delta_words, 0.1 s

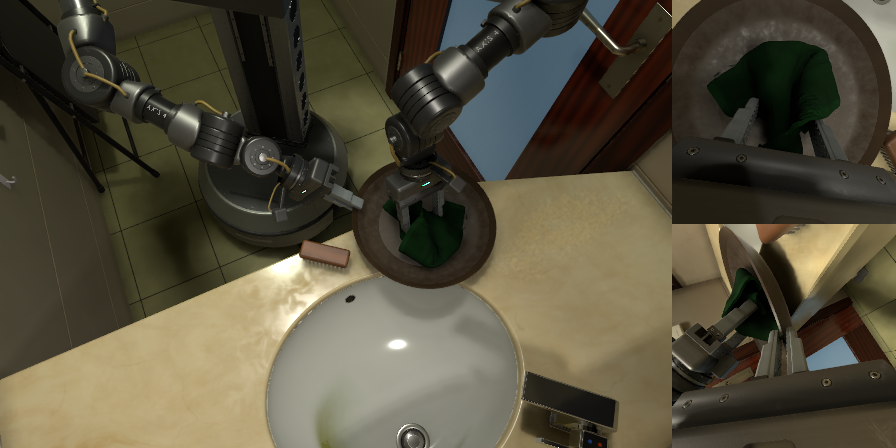R 27 814 411, 84 50 -22, -48 87 13, 8. L 156 809 378, 18 93 -32, -88 0 -48, 62. Camera 1656, -1 91 41, 100 1 0

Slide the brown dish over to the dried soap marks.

R up 1 tipright 1 close 1 L left 3 up 28 away 6 ccw 2 tipleft 1
